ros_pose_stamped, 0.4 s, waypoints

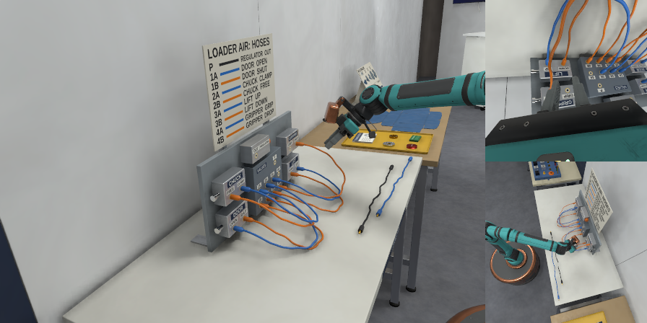R 754 -17 184, 58 42 -70, -59 81 0, 24. Camera 63 1135 650, 66 -66 -36, -73 -68 -8
pose: {position: {x: 0.7543, y: -0.0170, z: 0.1837}, orientation: {x: -0.286, y: 0.877, z: 0.117, w: 0.367}}
gripper: {position: 0.0244}

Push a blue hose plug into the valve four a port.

pose: {position: {x: 0.6372, y: -0.0076, z: 0.1265}, orientation: {x: -0.490, y: 0.782, z: 0.205, w: 0.326}}
